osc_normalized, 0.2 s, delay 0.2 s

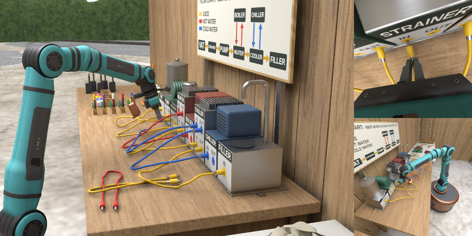R 700 393 59, 31 -3 -95, -11 -99 0, 8. Base. Camera 182 -1419 536, 31 92 -24, 95 -32 -1

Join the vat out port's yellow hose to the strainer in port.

[0.004, 0.001, -0.001, 0.000, 0.000, 0.000, 0.99, 0.000, 0.000, 0.000]
